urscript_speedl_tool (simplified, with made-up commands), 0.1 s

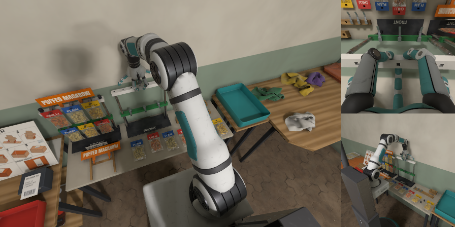R -181 613 681, 1 100 8, -82 -3 57, 90, tips 0 -30 147, 30 -8 146, 69 95 130, -7 11 149, -111 -36 130. Base. Camera 1007, 0 79 61, 100 0 0

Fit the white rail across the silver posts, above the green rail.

speedl(in_tool([0.006, -0.002, 0.090, 0.00, 0.00, 0.00]), a=5)
rq_move(134)
set_thumb([0.000, 0.000, 0.000])
set_index([0.000, 0.000, 0.000])
set_middle([0.000, 0.000, 0.000])
set_ring([0.000, 0.000, 0.000])
set_little([0.000, 0.000, 0.000])
set_base([0.000, 0.000, 0.00])
